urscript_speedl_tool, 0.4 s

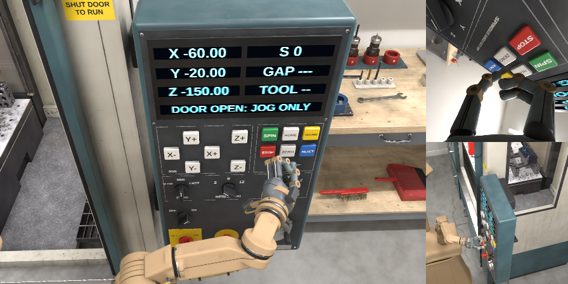R 168 614 599, 41 3 91, -62 -73 30, 0, tips 0 0 122, 10 9 91, -10 10 91. Camera 1966, 0 67 74, 100 0 0

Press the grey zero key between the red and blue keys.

speedl(in_tool([0.020, 0.016, 0.037, 0.00, 0.00, 0.00]), a=5)
rq_move(254)
set_thumb([0.000, 0.000, 0.000])
set_index([0.000, 0.000, 0.000])
set_middle([0.000, 0.000, 0.000])
